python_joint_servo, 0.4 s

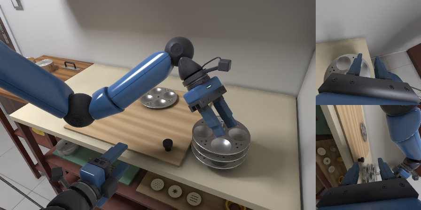R joints -33 -34 130 23 -17 66, 373 5 117, 76 63 -18, 13 11 98, 56. L joints -17 35 88 36 -93 136, 628 -85 187, 21 -67 -71, -95 -30 0, 37. Torso joints 699. Base. Camera 330 -400 550, 30 76 -57, 91 -41 -7
right.servo_j([-0.574, -0.593, 2.263, 0.408, -0.301, 1.154])
right.gripper.move(0.056)
left.servo_j([-0.293, 0.604, 1.541, 0.622, -1.625, 2.370])
left.gripper.move(0.037)
torso.move(0.699)
base.move(0.000, 0.000, 0.000)

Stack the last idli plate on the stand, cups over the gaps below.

right.servo_j([-0.596, -0.484, 2.109, 0.875, -0.361, 0.676])
left.servo_j([-0.196, 0.567, 1.576, 0.612, -1.694, 2.328])
left.gripper.move(0.062)
